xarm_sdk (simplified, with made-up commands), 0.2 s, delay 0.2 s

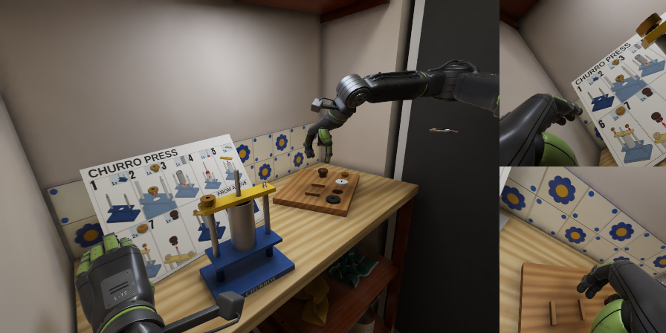R 494 -269 179, 1 1 -100, 94 -34 0, 58, tips 15 10 124, 24 83 125, 7 84 126, -10 40 66, -21 39 60. L 511 318 132, 76 -14 -64, -63 11 -77, 96, tips 15 12 123, 21 -106 124, 4 -106 125, -13 -107 122, -28 -104 102. Base. Camera 143 383 407, 68 -66 -32, -72 -69 -9
right.set_servo_cartesian([494.4, -269.3, 179.1, 179.9, -0.7, 69.9])
right.set_gripper_position(516)
right.move_thumb(14.9, 10.2, 124.1)
right.move_index(23.9, 83.2, 125.2)
right.move_middle(6.5, 83.8, 125.5)
right.move_ring(-9.9, 40.4, 66.3)
right.move_little(-21.5, 38.8, 59.8)
left.set_servo_cartesian([510.6, 317.7, 131.7, -129.7, -0.2, -100.6])
left.set_gripper_position(850)
left.move_thumb(15.1, 12.0, 123.1)
left.move_index(21.1, -105.7, 124.2)
left.move_middle(4.0, -106.2, 125.3)
left.move_ring(-12.5, -106.9, 121.5)
left.move_little(-28.1, -104.4, 102.2)
base.move(0.0, 0.0, 0.0)

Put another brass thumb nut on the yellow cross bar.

right.set_servo_cartesian([496.1, -367.7, 143.7, 179.9, -0.4, 63.3])
right.move_thumb(14.3, 10.4, 124.1)
right.move_index(23.9, 84.0, 125.6)
right.move_middle(6.3, 84.2, 125.5)
right.move_ring(-9.9, 40.6, 66.1)
right.move_little(-21.3, 38.8, 59.8)
left.set_servo_cartesian([510.6, 317.6, 131.7, -129.7, -0.2, -100.5])
base.move(0.0, 0.1, 0.0)
